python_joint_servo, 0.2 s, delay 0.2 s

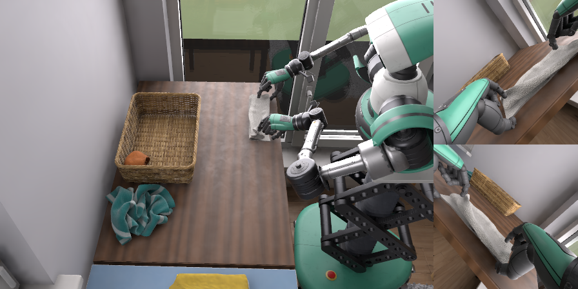R joints 112 106 -137 117 153 -7 -88, 435 -372 27, 37 19 -91, 82 39 42, 30, tips 15 16 124, 15 80 125, 7 43 74, -10 41 64, -22 39 58. L joints 66 7 -102 107 -7 -92 96, 418 -151 27, 41 -6 -91, -89 17 -41, 29, tips 15 -17 124, 15 -79 126, 7 -43 74, -10 -41 66, -21 -39 59. Torso joints 229. Base. Camera 469 995 1141, 9 -69 -72, -99 -13 0
right.servo_j([1.956, 1.857, -2.398, 2.042, 2.669, -0.125, -1.537])
right.gripper.move(0.030)
right.move_thumb(0.015, 0.016, 0.124)
right.move_index(0.015, 0.080, 0.125)
right.move_middle(0.007, 0.043, 0.074)
right.move_ring(-0.010, 0.041, 0.064)
right.move_little(-0.022, 0.039, 0.058)
left.servo_j([1.153, 0.128, -1.780, 1.864, -0.124, -1.598, 1.673])
left.gripper.move(0.029)
left.move_thumb(0.015, -0.017, 0.124)
left.move_index(0.015, -0.079, 0.126)
left.move_middle(0.007, -0.043, 0.074)
left.move_ring(-0.010, -0.041, 0.066)
left.move_little(-0.021, -0.039, 0.059)
torso.move(0.229)
base.move(0.000, 0.000, 0.000)

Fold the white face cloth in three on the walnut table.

right.servo_j([1.906, 1.857, -2.342, 2.055, 2.653, -0.124, -1.509])
right.gripper.move(0.036)
right.move_thumb(0.014, 0.010, 0.124)
right.move_index(0.015, 0.079, 0.125)
right.move_ring(-0.010, 0.040, 0.066)
right.move_little(-0.021, 0.039, 0.059)
left.servo_j([1.158, 0.128, -1.770, 1.876, -0.116, -1.608, 1.663])
left.gripper.move(0.035)
left.move_thumb(0.015, -0.010, 0.125)
left.move_index(0.016, -0.080, 0.126)
